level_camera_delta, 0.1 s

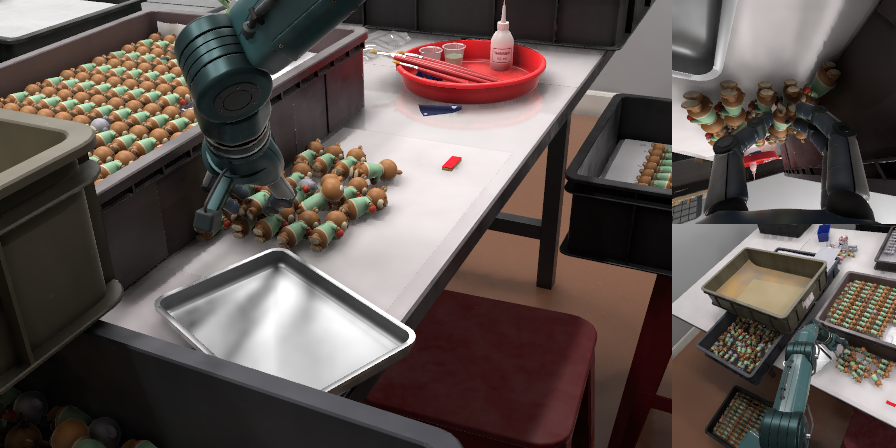R -106 382 750, -3 82 57, -94 -21 26, 20, tips 0 -17 123, 10 18 123, -10 16 124. Camera 424, -2 48 88, 100 5 0

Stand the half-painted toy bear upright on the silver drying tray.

R500501499500500500502t500498500i500502500m500502500
